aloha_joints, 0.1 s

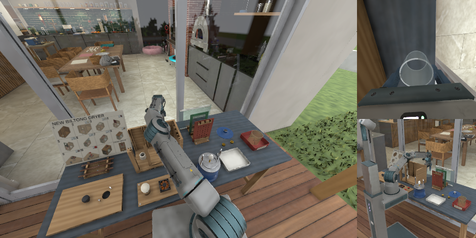R joints -30 76 -58 46 57 78 75, 749 144 85, 0 0 -100, 99 12 0, 78. Torso joints 498. Base. Camera 8 135 758, 75 -14 -65, -18 -98 0
[-0.526, 1.330, -1.010, 0.795, 1.001, 1.365, 1.311, 0.71, 0.498, 0.000, 0.000, 0.000]

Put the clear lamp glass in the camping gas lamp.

[-0.541, 1.245, -1.022, 0.830, 0.960, 1.418, 1.301, 0.65, 0.498, 0.000, 0.000, 0.000]
